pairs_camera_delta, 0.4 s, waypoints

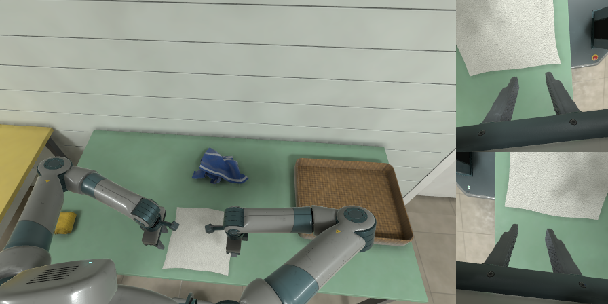R 27 360 1089, 2 58 82, 12 -81 57, 52. L -254 338 1110, 1 57 82, -11 82 -57, 52. Base. Camera 1228, -2 -58 -81

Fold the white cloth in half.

R: position x=-48 y=+100 z=+50 rotation rx=+1.3 ry=+0.5 rz=+0.2 | L: position x=+14 y=+106 z=+46 rotation rx=+1.2 ry=+0.9 rz=-0.1 | base forward=+0 left=+0 turn_left=+0.0
